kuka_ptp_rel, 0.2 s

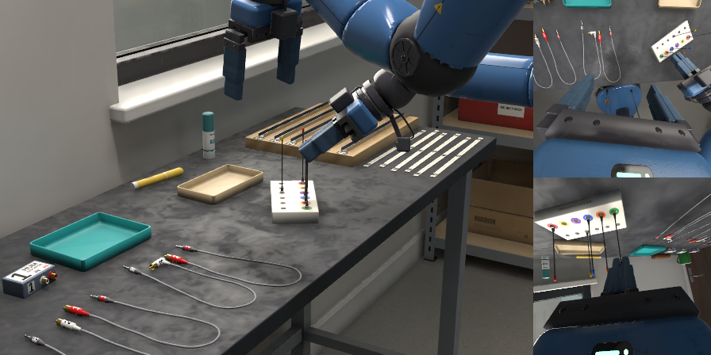R joints 21 -6 93 41 -53 -59, 536 -269 125, 73 28 -63, -37 93 -1, 4. L joints -31 29 90 1 -109 -171, 541 -71 289, 14 -11 -98, -39 -92 5, 94. Torso joints 820. Camera 62 1073 582, 36 -87 -33, -93 -38 0

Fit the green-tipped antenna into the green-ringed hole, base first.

R: PTP_REL {A1 -0.01, A2 -0.05, A3 0.08, A4 -0.01, A5 0.00, A6 0.02}
R: GRIP(17.7)
L: PTP_REL {A1 0.00, A2 -0.05, A3 0.11, A4 0.00, A5 -0.05, A6 0.00}
